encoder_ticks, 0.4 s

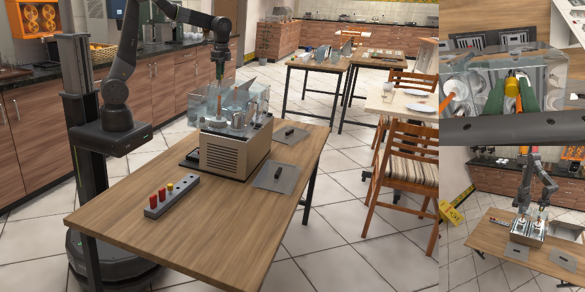R joints -44 25 79 0 77 45, 446 285 370, 0 -1 -100, 0 100 -1, 21. Torso joints 455. Base. Camera 1081 -1108 714, -37 83 -42, 90 42 4
1544,2331,2943,2045,2919,2554,21,455,0,0,2048

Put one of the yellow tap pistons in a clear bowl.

1534,2386,3005,2047,2799,2565,0,455,0,0,2048
